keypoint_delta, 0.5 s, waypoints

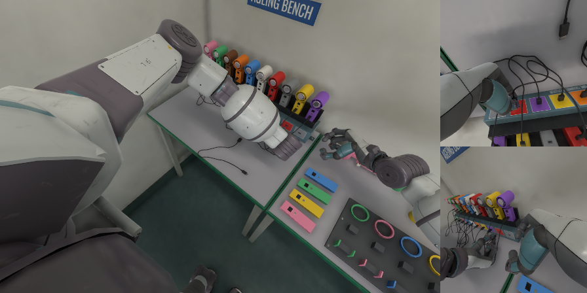R 393 607 420, -63 71 32, 45 -1 90, 21, tips 24 29 133, 25 86 135, 9 54 93. L 288 689 554, 36 19 91, -6 -97 22, 0, tips 21 -46 153, 24 -69 155, 9 -55 79. Base. Camera 743, 0 82 57, 100 0 0

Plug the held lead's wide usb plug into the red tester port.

R500499500498501496502501504t500499500i500500500m500500499 L509504511499498502500507499t502484494i503516494m500500500 B500500500
